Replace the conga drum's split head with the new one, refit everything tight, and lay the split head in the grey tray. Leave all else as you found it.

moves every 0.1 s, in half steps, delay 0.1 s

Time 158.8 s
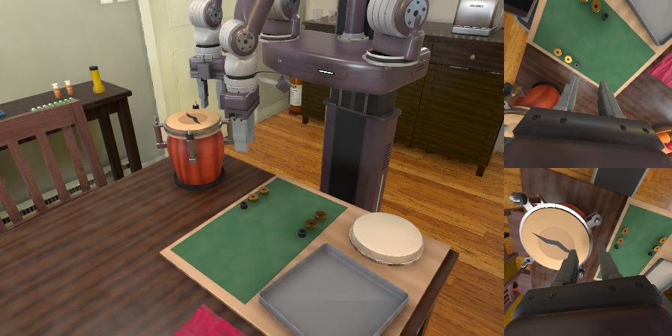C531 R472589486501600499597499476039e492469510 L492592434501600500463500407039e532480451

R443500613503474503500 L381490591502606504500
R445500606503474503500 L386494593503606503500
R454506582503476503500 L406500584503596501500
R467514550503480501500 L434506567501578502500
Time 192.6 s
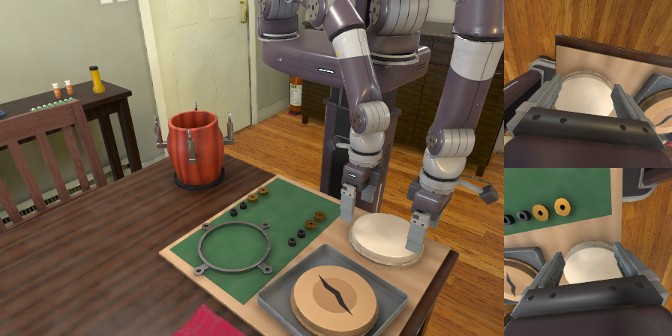C531 R561633424500600500566500575092e545526470 L591633398500600500434500425093e590506405

hold
R500498504
hold
hold
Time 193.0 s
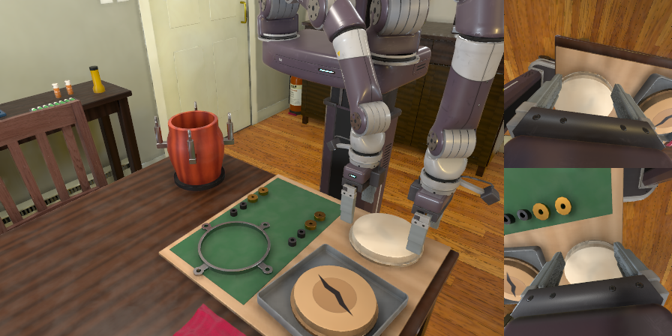C531 R561633423500600500566500575092e545526470 L591633397500600500434500425093e590506405

R499498503 L502498499
R498500505 L503500497
R498512505 L503510497
R498524505 L503524497
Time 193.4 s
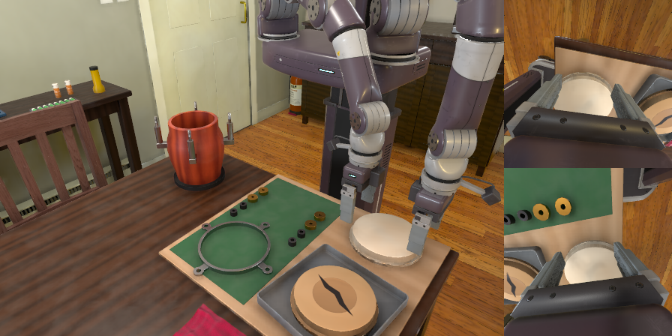C531 R561633424500600500566500575092e545526470 L591633397500600500434500425093e590506405

R500538504 L503538497
R499544503 L500544500
R499538503 L499536503
R499524503 L499522503
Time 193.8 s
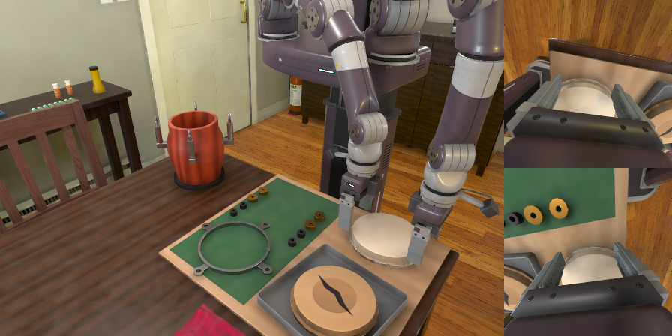C531 R561641424500600500566500575092e545532469 L592640396500600501434500425093e591514403

R501510502 L500510504
R501502502
hold
hold
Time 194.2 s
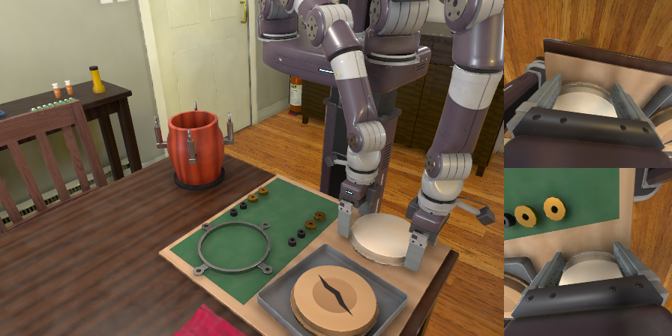C531 R560644424500600500566500575092e545536469 L592644396500600501434500425093e591517403

R499498503500500500486 L501498502500500500486
hold
hold
hold
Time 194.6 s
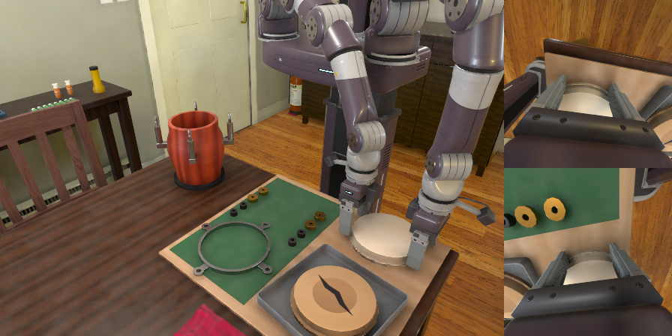C531 R560644424500600500566500575078e545536469 L592644396500600501434500425079e591517403

R503498501 L498498505
R509498496 L492498510497500499500
R509494496 L492494510
R505486498 L495486509
R506476495 L495478509
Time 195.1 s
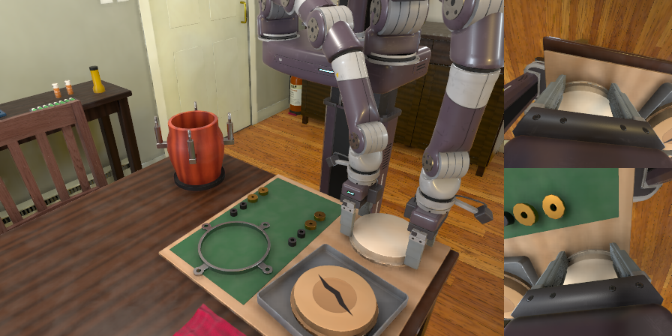C531 R561644424500600501566500575079e546537470 L591643396500600499434499425079e590517403

R505464498 L495468509
R504446498 L494450511
R502424499 L492426512e491434535
R494404505e499452503 L484410518e485420550
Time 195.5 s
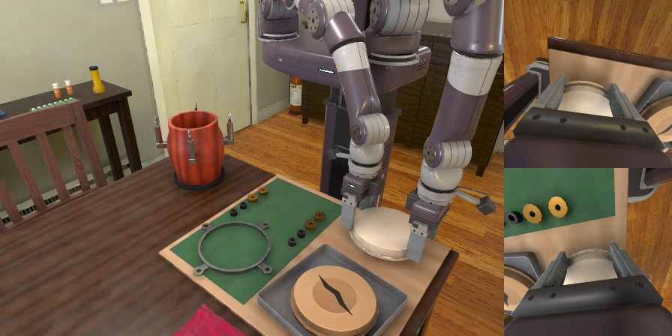C531 R561640424499600501566500575079e546530469 L591638396500600499434499425079e589510405

R481394515e491468519 L471400528e475410553
R467394524e482476532 L457400537e466410550
R453398532 L444404545
R443410539 L432416553
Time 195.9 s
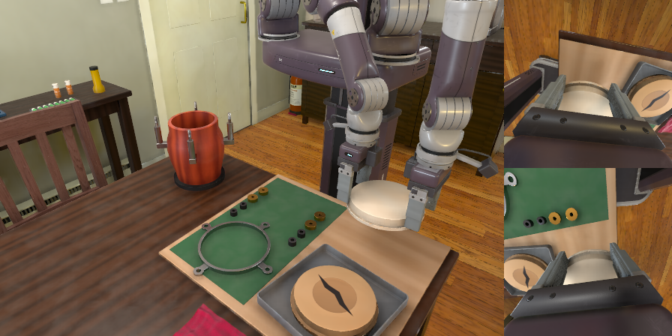C531 R556619427498600501566500575079e541517477 L586617399501600498434499425079e585492416

R434420543 L422428557
R427432548 L418438561
R422442550 L412446563
R418452552 L408454568
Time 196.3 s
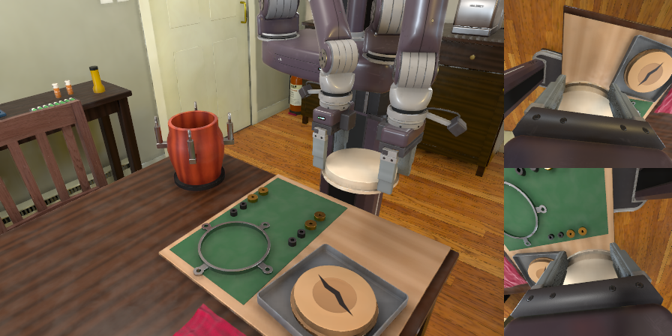C531 R542603436500600500566500575079e532500488 L572602409501600498434499425080e574477428

R415460554 L406462569
R414466556 L404468569
R412470557500500500500 L402474570
R411476555 L400480571
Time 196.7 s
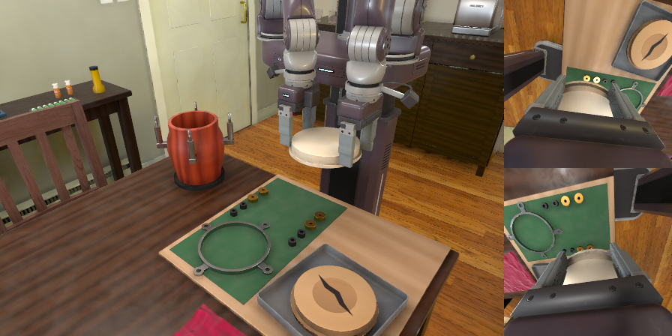C531 R524595448500600500565500576079e522489498 L553594421502600499435500424080e564470440

R409480556 L400484569
R409484556 L400486569502502504500
R409486556 L400488569
R409490556 L400492571
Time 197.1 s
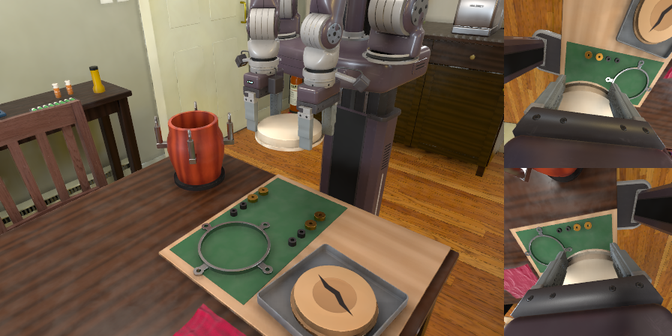C531 R505592461500600500565500576079e514483507 L534590434502600499435501424080e553469451

R407492557 L399494572
R407494557 L399496572
R407496557 L398498570
R407498557 L398498570
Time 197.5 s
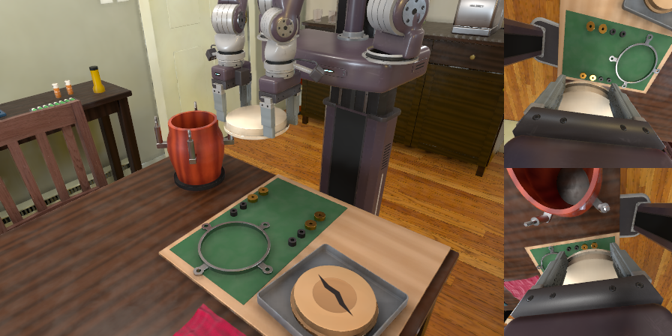C531 R488591472500600500565500576079e506480514 L517589446502600499435501424080e543471459

R407498557 L399498572
R408498559 L399498572
R408498559501504502500 L399498572
R410496558 L399498572
